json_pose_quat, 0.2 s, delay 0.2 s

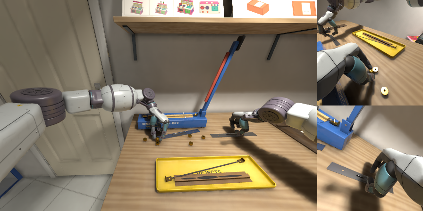R 866 -302 33, 7 1 -100, 98 17 7, 6, tips 25 39 133, 26 77 135, 9 54 92. L 708 137 28, -45 3 -89, 15 99 -4, 5, tips 21 -40 153, 24 -76 155, 9 -54 81. Base. Head 14 26. Camera 265 22 448, 87 22 -44, 24 -97 0
{"right": {"position": [0.866, -0.302, 0.033], "rotation": [0.023, 0.644, 0.764, 0.026], "gripper": 0.006, "thumb": [0.025, 0.039, 0.133], "index": [0.026, 0.077, 0.135], "middle": [0.009, 0.054, 0.092]}, "left": {"position": [0.708, 0.137, 0.028], "rotation": [0.233, -0.077, -0.969, 0.003], "gripper": 0.005, "thumb": [0.021, -0.040, 0.153], "index": [0.024, -0.076, 0.155], "middle": [0.009, -0.054, 0.081]}, "base": [0.000, 0.000, 0.000], "head": [0.243, 0.453]}

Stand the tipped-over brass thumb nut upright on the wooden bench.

{"right": {"thumb": [0.025, 0.040, 0.133]}, "left": {"position": [0.708, 0.138, 0.040], "gripper": 0.000, "thumb": [0.022, -0.046, 0.152], "index": [0.024, -0.071, 0.154], "middle": [0.009, -0.055, 0.081]}}
